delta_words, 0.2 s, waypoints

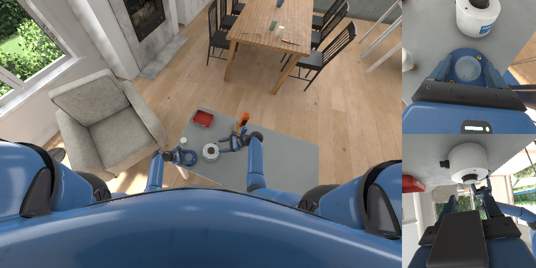R 127 801 339, -80 60 4, -5 0 -100, 61. L -84 903 301, 75 63 18, 23 0 -97, 76. Base. Camera 932, 0 88 47, 100 0 0

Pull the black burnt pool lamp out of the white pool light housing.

R left 3 down 5 near 7 tipleft 1 L right 0 tipaway 0 B500500500
